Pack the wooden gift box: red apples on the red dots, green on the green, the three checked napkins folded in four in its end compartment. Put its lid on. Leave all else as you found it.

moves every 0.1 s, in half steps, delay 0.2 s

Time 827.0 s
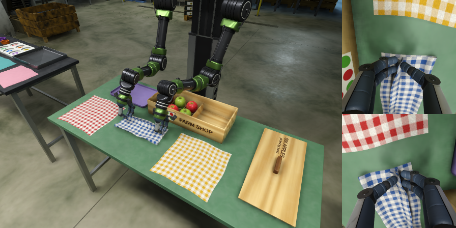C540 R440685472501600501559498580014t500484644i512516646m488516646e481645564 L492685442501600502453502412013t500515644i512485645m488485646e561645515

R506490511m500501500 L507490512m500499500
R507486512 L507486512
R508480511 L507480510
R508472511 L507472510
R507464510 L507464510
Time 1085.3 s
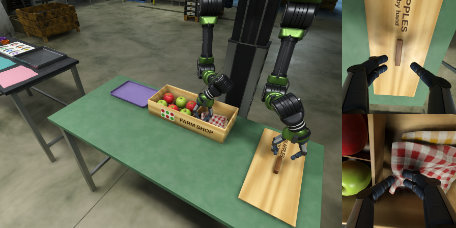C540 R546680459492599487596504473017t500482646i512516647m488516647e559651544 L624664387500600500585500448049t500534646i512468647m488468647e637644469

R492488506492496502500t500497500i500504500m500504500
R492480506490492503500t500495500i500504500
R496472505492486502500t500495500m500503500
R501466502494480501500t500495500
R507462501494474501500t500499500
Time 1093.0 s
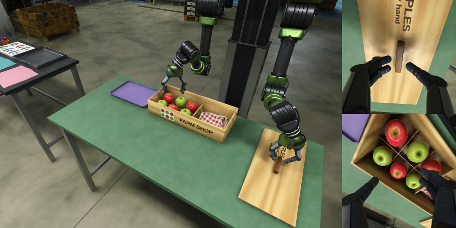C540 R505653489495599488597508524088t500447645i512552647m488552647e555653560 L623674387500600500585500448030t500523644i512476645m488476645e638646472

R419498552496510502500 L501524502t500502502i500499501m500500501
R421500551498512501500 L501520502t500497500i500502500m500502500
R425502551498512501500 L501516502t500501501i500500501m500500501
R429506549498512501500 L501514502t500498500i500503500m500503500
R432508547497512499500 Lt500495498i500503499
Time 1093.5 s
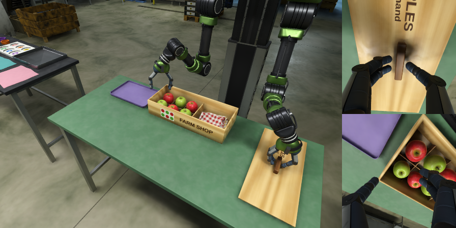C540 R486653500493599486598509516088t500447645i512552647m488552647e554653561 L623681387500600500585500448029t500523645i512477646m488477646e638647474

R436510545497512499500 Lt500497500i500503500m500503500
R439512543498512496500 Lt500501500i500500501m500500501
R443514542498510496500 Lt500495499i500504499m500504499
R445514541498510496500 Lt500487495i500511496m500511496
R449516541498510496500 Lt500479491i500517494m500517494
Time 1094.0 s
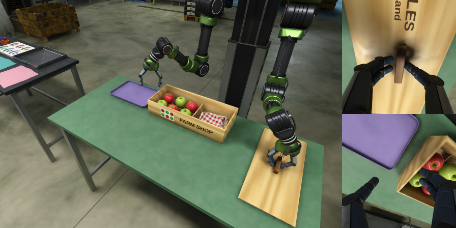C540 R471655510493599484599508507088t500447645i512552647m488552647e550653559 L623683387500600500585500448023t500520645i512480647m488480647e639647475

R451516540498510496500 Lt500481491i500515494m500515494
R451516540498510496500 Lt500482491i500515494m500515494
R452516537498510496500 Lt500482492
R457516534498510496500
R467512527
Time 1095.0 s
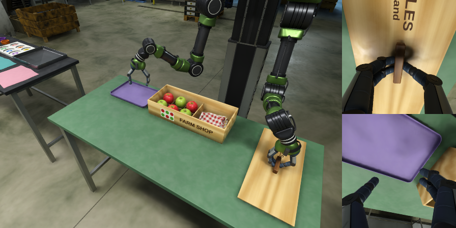C540 R452661524497598482600502494088t500447645i512552647m488552647e541651558 L623683387500600500585500448013t500514643i512485645m488485645e639647475

hold
hold
R503500501 L503496501
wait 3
L503494501
L503488501
L501482502
L501476502
L501470502
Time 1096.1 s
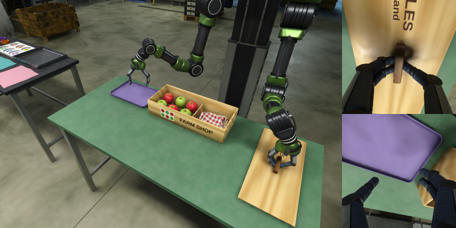C540 R452661524497598482600502494088t500447645i512552647m488552647e541651558 L623683387500600500585500448013t500514643i512485645m488485645e639647475

L501462502
L501456502
L501458502
L501470502
L501484502
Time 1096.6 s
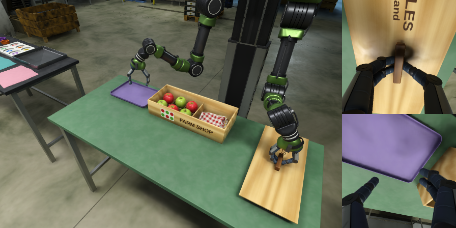C540 R452661524497598482600502494088t500447645i512552647m488552647e541651558 L623677387500600500585500448013t500514643i512485645m488485645e638646473

L501492502
hold
hold
L497488504500502500500
L494480506
L489468510500506500500
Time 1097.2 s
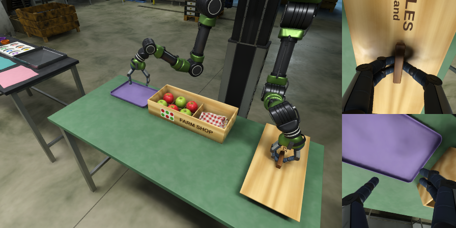C540 R452661524497598482600502494088t500447645i512552647m488552647e541651558 L623673387500600500585500448013t500514643i512485645m488485645e638646472

L486460512500506500500
L482454514498508501500
L481452512500508500500
L481452515500510500500
L481452515500510500500
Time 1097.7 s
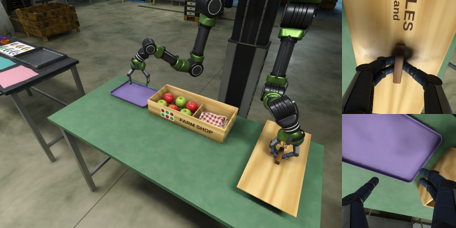C540 R452661524497598482600502494088t500447645i512552647m488552647e541651558 L621667389500600500583500445013t500514643i512485645m488485645e637645472

L478452518500510500500
L474454523500512500500
L469458528500516500500
L466462534500520500500
L460470539500522500500
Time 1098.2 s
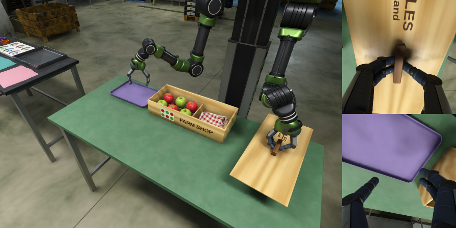C540 R452661524497598482600502494088t500447645i512552647m488552647e541651558 L616658392500600500579500439013t500514643i512485645m488485645e634645471

L456476546500524500500
L454486549500526500500
L453490552500528500500
L451494553501530502500
L452494555501528502500
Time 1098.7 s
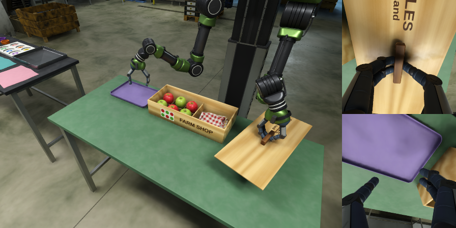C540 R452661524497598482600502494088t500447645i512552647m488552647e541651558 L607652401501600499567499426013t500514643i512485645m488485645e632645475

L452494555501528502500i500516493m500516494
L452494555500528500500
L453496552500530500500
L453496552500530500500
L451494553500528500500
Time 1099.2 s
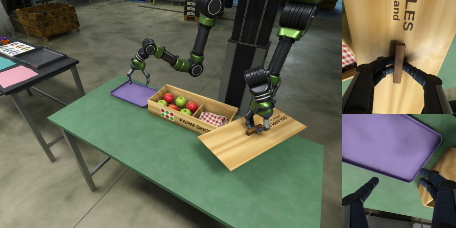C540 R452661524497598482600502494088t500447645i512552647m488552647e541651558 L596652412500600500550499413012t500514643i512485645m488485645e631647481

L452494555501528502500
L451494553501528502500
L456496550501526502500
L470496534500518500500
L487496518
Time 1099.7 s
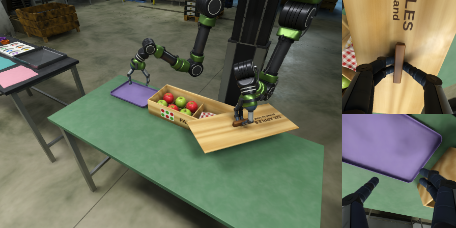C540 R452661524497598482600502494088t500447645i512552647m488552647e541651558 L585652424500600500529499404012t500514643i512485645m488485645e630649487

hold
hold
hold
hold
hold
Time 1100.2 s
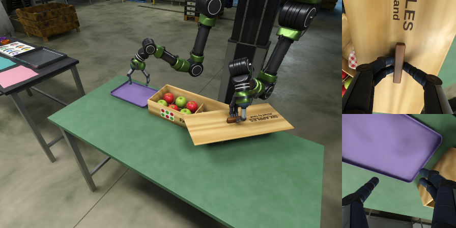C540 R452661524497598482600502494088t500447645i512552647m488552647e541651558 L580652428500600499522499402012t500514643i512485645m488485645e629649489

hold
L503498501
hold
hold
hold
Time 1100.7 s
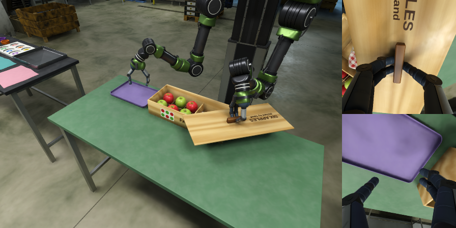C540 R452661524497598482600502494088t500447645i512552647m488552647e541651558 L580652428500600500522499402012t500514643i512485645m488485645e629649489

L487496518500508500500
L471494536500516500500t500483493m500516493
L457494548500522500500
L454496549500524500500
L454496549500524500500
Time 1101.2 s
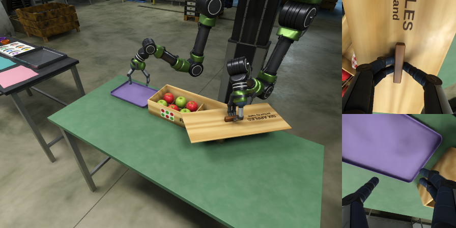C540 R452661524497598482600502494088t500447645i512552647m488552647e541651558 L577652431500600500516499401013t500514643i512485645m488485645e629649489

L455496548501522502500
L455496548501522502500
L455496548501522502500
L455496548500522500500
L455496548500522500500
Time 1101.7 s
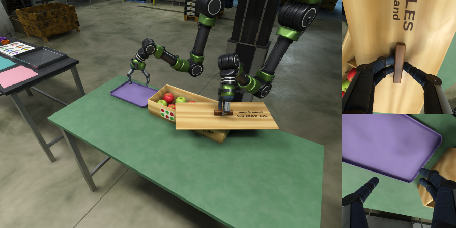C540 R452661524497598482600502494088t500447645i512552647m488552647e541651558 L568652441500600500500500400013t500514644i512485645m488485645e627649492

L455496548500522500500
L455496548501522502500
L455496548501522502500
L455496548501522502500
L457496548500522500500
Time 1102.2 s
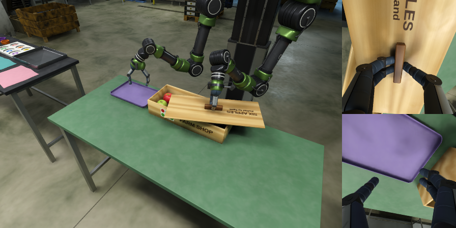C540 R452661524497598482600502494088t500447645i512552647m488552647e541651558 L556652452500600500482500402013t500514644i512485645m488485645e624648495

L457496548500522500500
L455496548500522500500
L455496548501522502500
L455496548501522502500
L457496548500522500500
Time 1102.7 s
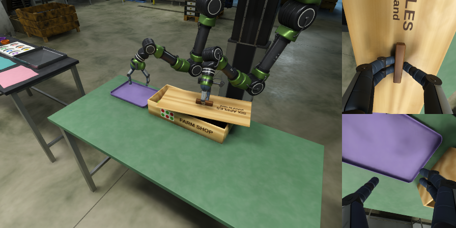C540 R452661524497598482600502494088t500447645i512552647m488552647e541651558 L546652463501600499466500406013t500514644i512485645m488485645e620647497

L458498545500522500500
L461502541500520500500
L468506533501514502500
L475510525501508502500
L483510516501504502500
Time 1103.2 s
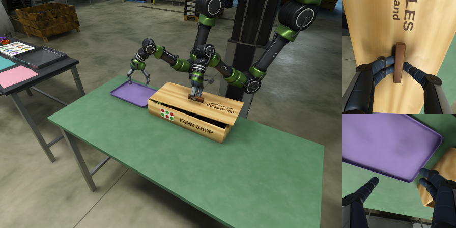C540 R452661524497598482600502494088t500447645i512552647m488552647e541651558 L537652472501600499452500412013t500514644i512485645m488485645e615646500

L488510511
L495504507500502500500
hold
hold
hold
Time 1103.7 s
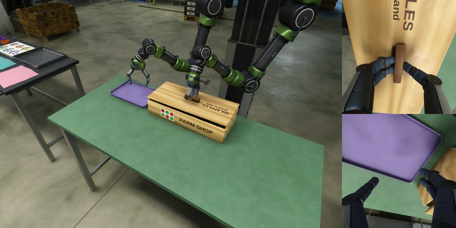C540 R452661524497598482600502494088t500447645i512552647m488552647e541651558 L532655476501600500448500414013t500514644i512485645m488485645e614645501

L504500500501500502500
L504502498503500501500
L504504498503502501500
L504502498503502501500
L504502500
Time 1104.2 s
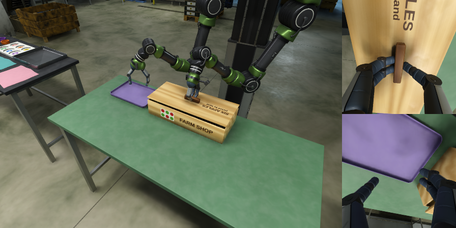C540 R452661524497598482600502494088t500447645i512552647m488552647e541651558 L532656476500600501448501415013t500514644i512485645m488485645e614645501

hold
hold
hold
L504498503
L504500503
L504502503
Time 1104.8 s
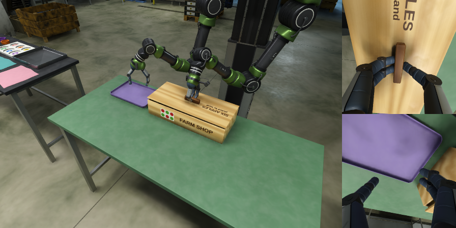C540 R452661524497598482600502494088t500447645i512552647m488552647e541651558 L532657475500600502447501415013t500514644i512485645m488485645e615646501

L503502501
L503504501
L503504501
L503504501
L503504501
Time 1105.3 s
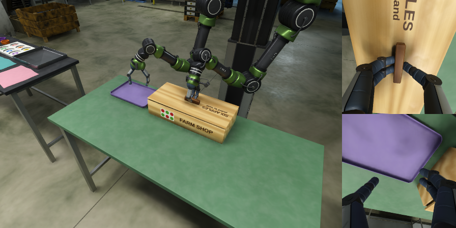C540 R452661524497598482600502494088t500447645i512552647m488552647e541651558 L532658476500600502447501415013t500514644i512485645m488485645e615646501

L503504501
L503504501
L503504501
hold
L503506501
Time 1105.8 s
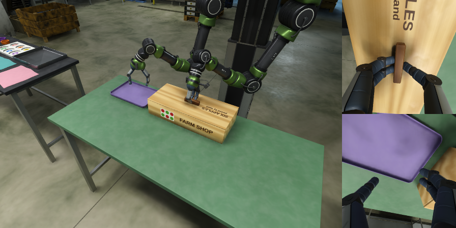C540 R452661524497598482600502494088t500447645i512552647m488552647e541651558 L532660476500600502447501415013t500514644i512485645m488485645e616646501

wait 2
L504508500
L504512500
L505514502502500499500
L505516502
L505518502
Li500515495
hold
Lt500481491i500514495m500514495
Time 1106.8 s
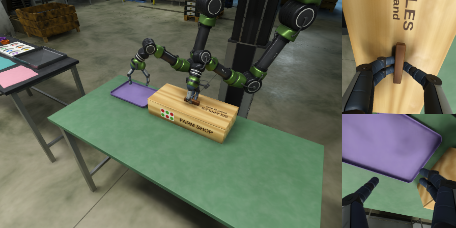C540 R452661524497598482600502494088t500447645i512552647m488552647e541651558 L532660476499600502447501415012t500514643i512485644m488485645e616646501

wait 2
Rt500497500i500503500m500503500 L505510502
Rt500495500i500505500m500505500 L505508502t500487494i500512496m500512496
Rt500495500i500506500m500505500 L505504502t500495498i500504499m500504499
Rt500496500m500504499 L505502502t500501500i500499500m500499500
Rt500495500i500505499m500505499 L504500500t500502500i500498500m500498500
Lt500503500i500497500m500497500
Rt500498500 Lt500503500i500497500m500497500
